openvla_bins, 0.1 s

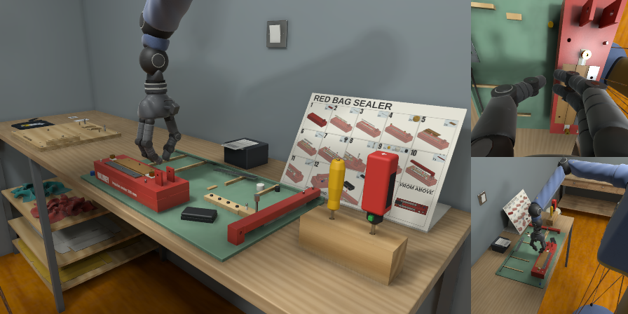R -216 -6 1014, 1 96 28, -69 21 -69, 12, tips 0 -18 177, 15 17 178, -15 17 178. Camera 406, 0 -95 -30

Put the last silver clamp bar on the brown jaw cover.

145 128 134 126 128 127 20 128 128 128 128 128 128 128 128 128
